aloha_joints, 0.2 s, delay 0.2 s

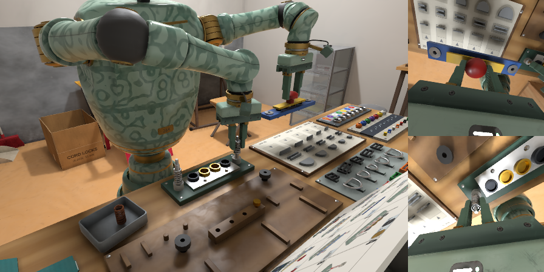R joints 107 -4 -108 91 -107 85 -90, 410 81 873, -1 0 -100, -38 -93 0, 18. L joints 128 68 -113 123 132 -104 84, 417 306 973, 0 0 -100, -2 -100 0, 42. Torso joints 264. Base. Camera 857 -382 1199, -72 55 -43, 62 78 -2
[2.229, 1.182, -1.979, 2.151, 2.298, -1.809, 1.472, 0.39, 1.873, -0.062, -1.883, 1.590, -1.875, 1.482, -1.572, 0.16, 0.264, 0.000, 0.000, 0.000]

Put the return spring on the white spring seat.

[2.233, 1.182, -1.978, 2.152, 2.303, -1.812, 1.474, 0.30, 1.863, -0.061, -1.892, 1.591, -1.882, 1.472, -1.567, 0.00, 0.264, 0.000, 0.000, 0.000]
